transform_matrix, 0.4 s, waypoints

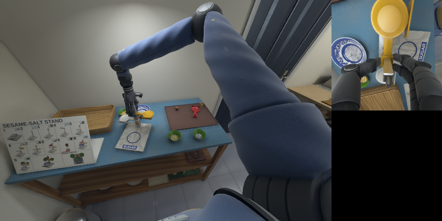R 787 -49 171, -5 -3 -100, -87 50 3, 25, tips 0 -24 176, 15 24 178, -15 24 177. Base. Head -22 40. Camera 137 -35 702, 71 -28 -64, -37 -93 0
matrix: -0.494 -0.868 -0.045 0.787 -0.868 0.495 -0.027 -0.049 0.046 0.026 -0.999 0.171; gripper: 0.025; thumb: 0.000 -0.024 0.176; index: 0.015 0.024 0.178; middle: -0.015 0.024 0.177
base: 0.000 0.000 0.000
head: -0.377 0.695

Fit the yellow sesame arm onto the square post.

matrix: -0.494 -0.868 -0.046 0.788 -0.868 0.495 -0.028 -0.048 0.047 0.026 -0.999 0.170; gripper: 0.031; thumb: 0.000 -0.028 0.176; index: 0.015 0.027 0.178; middle: -0.015 0.027 0.178
